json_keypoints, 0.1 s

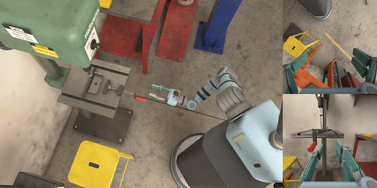R 211 -514 931, 68 -74 2, -74 -68 1, 38. L 551 212 1215, 0 0 -100, 0 100 0, 120. Camera 508 -101 2156, -17 -33 -93, -88 47 0
{"right": {"points": [129.6, -425.2, 928.5, 232.1, -494.0, 930.5, 189.4, -533.2, 931.3]}, "left": {"points": [550.5, 211.9, 1334.9, 550.5, 281.9, 1214.9, 550.6, 141.9, 1214.9]}}

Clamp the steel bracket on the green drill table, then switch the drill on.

{"right": {"points": [128.1, -414.2, 916.0, 233.6, -478.4, 915.6, 192.6, -519.5, 915.8]}, "left": {"points": [551.2, 211.4, 1334.7, 551.2, 281.4, 1214.7, 551.3, 141.4, 1214.7]}}
